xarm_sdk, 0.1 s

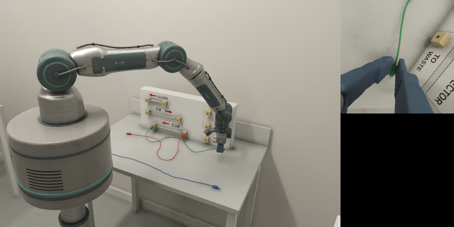R 395 -625 851, 36 -5 -93, 92 -12 36, 10. Base. Camera -914 -456 1615, 91 6 -41, 7 -100 2
arm.set_servo_cartesian([395.4, -625.0, 851.5, 158.7, -0.1, 82.6])
arm.set_gripper_position(97)
base.move(0.0, 0.0, 0.0)

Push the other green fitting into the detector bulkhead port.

arm.set_servo_cartesian([399.2, -602.0, 866.8, 158.8, -0.2, 99.0])
arm.set_gripper_position(55)
base.move(-0.1, 0.0, 0.0)
